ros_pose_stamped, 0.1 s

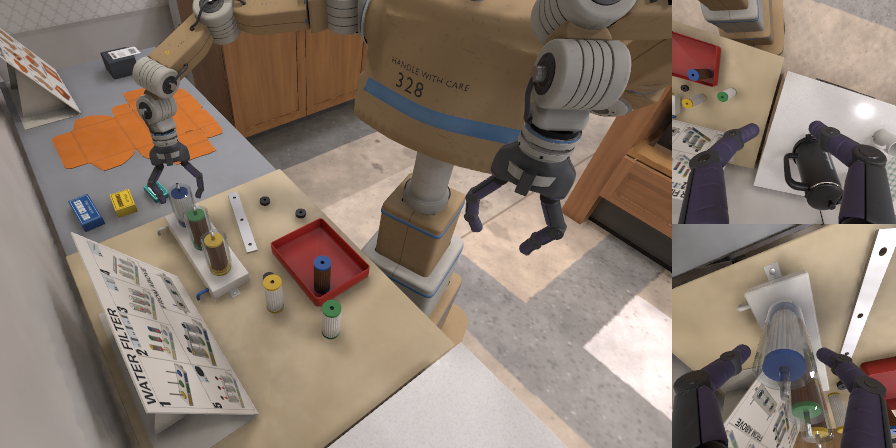R 414 -519 128, 16 20 -97, -78 63 0, 72, tips 0 -45 146, 0 44 147. L 406 237 462, 0 0 -100, -1 100 0, 54, tips 0 35 146, 0 -35 147. Base. Camera 871 255 888, -58 -37 -72, -56 82 4
right_pose: {position: {x: 0.4144, y: -0.5187, z: 0.1278}, orientation: {x: -0.426, y: 0.895, z: 0.056, w: 0.118}}
right_gripper: {position: 0.0718}
right_thumb: {thumb_x: 0.0000, thumb_y: -0.0446, thumb_z: 0.1457}
right_index: {index_x: 0.0000, index_y: 0.0438, index_z: 0.1465}
left_pose: {position: {x: 0.4056, y: 0.2366, z: 0.4625}, orientation: {x: 0.003, y: -1.000, z: -0.002, w: 0.002}}
left_gripper: {position: 0.0536}
left_thumb: {thumb_x: 0.0000, thumb_y: 0.0353, thumb_z: 0.1456}
left_index: {index_x: 0.0000, index_y: -0.0349, index_z: 0.1465}
base: {forward: 0.0000, left: 0.0000, turn_left: 0.000}

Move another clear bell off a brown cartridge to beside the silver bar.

right_pose: {position: {x: 0.4153, y: -0.5151, z: 0.1537}, orientation: {x: -0.430, y: 0.894, z: 0.053, w: 0.116}}
right_gripper: {position: 0.0717}
right_thumb: {thumb_x: 0.0000, thumb_y: -0.0445, thumb_z: 0.1458}
right_index: {index_x: 0.0000, index_y: 0.0447, index_z: 0.1464}
left_pose: {position: {x: 0.4057, y: 0.2366, z: 0.4625}, orientation: {x: 0.003, y: -1.000, z: -0.001, w: 0.002}}
left_gripper: {position: 0.0537}
left_thumb: {thumb_x: 0.0000, thumb_y: 0.0355, thumb_z: 0.1456}
left_index: {index_x: 0.0000, index_y: -0.0349, index_z: 0.1466}
